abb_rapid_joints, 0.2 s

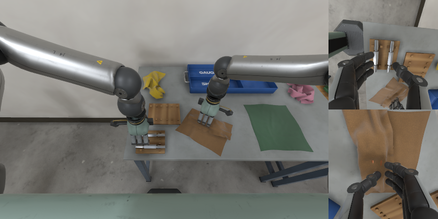R joints 93 37 -114 99 -70 2 0, 501 -211 50, -7 0 -100, -87 48 6, 8, tips 0 -14 145, 23 12 147, 0 11 147, -23 11 147. L joints 103 25 -112 129 -71 -5 12, 391 92 120, 7 0 -100, 100 1 7, 43, tips 0 31 145, 23 -30 147, 0 -30 147, -23 -30 147. Torso joints 811. Base. Head 0 54. Camera 128 -1 668, 58 0 -81, 0 -100 0
T_ROB_R: MoveAbsJ [93.0,36.9,-113.8,98.7,-70.0,2.5,-0.1], vmax, fine, tool0;
T_ROB_R: g_MoveTo 7.8;
T_ROB_R: Set_thumb [0.0,-14.2,145.2];
T_ROB_R: Set_index [23.0,11.6,146.9];
T_ROB_R: Set_middle [0.0,11.4,146.7];
T_ROB_R: Set_ring [-23.0,11.2,146.9];
T_ROB_L: MoveAbsJ [102.6,25.1,-111.5,128.6,-71.2,-5.3,11.7], vmax, fine, tool0;
T_ROB_L: g_MoveTo 43.0;
T_ROB_L: Set_thumb [0.0,31.0,145.3];
T_ROB_L: Set_index [23.0,-29.6,147.0];
T_ROB_L: Set_middle [0.0,-29.7,146.7];
T_ROB_L: Set_ring [-23.0,-29.7,146.8];
Set_torso [811.2];
Set_base [0.0,0.0,0.0];
Set_head [0.0,54.4];

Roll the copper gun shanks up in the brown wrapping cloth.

T_ROB_R: MoveAbsJ [92.6,37.0,-113.5,100.8,-70.1,1.6,1.7], vmax, fine, tool0;
T_ROB_R: g_MoveTo 7.4;
T_ROB_R: Set_thumb [0.0,-13.8,145.0];
T_ROB_R: Set_index [23.0,11.2,146.7];
T_ROB_R: Set_middle [0.0,11.7,146.8];
T_ROB_R: Set_ring [-23.0,10.9,146.7];
T_ROB_L: g_MoveTo 43.2;
T_ROB_L: Set_thumb [0.0,31.0,145.2];
T_ROB_L: Set_index [23.0,-29.7,146.9];
T_ROB_L: Set_middle [0.0,-29.7,146.6];
T_ROB_L: Set_ring [-23.0,-29.5,146.7];
Set_base [0.0,0.2,0.0];
Set_head [-0.2,54.4];
